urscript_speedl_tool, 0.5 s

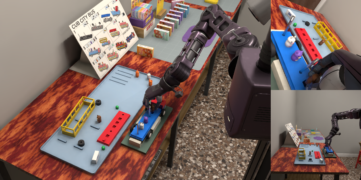R 75 905 923, 0 100 0, -100 0 -1, 11, tips 13 27 105, 21 50 106, 5 51 105, -8 35 49, -18 35 44. Base. Camera 987, 0 66 75, 100 0 0

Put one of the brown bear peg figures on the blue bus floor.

speedl(in_tool([0.000, 0.001, 0.009, -0.02, 0.00, 0.29]), a=5)
rq_move(255)
set_thumb([0.000, 0.000, 0.000])
set_index([0.000, 0.000, 0.000])
set_middle([0.000, 0.000, 0.000])
set_ring([0.000, 0.000, 0.000])
set_little([0.000, 0.000, 0.000])
set_base([0.000, 0.000, 0.000])
